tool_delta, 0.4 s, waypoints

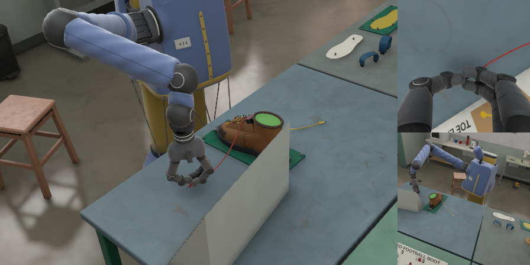R -118 1075 1208, 2 100 4, 97 -3 23, 0, tips 0 -8 158, 15 5 159, -15 7 160. Base. Camera 1911, -5 59 80, 100 9 0

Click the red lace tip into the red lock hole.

R559558386469519487500t500502499i500500500m500497499 B500500500
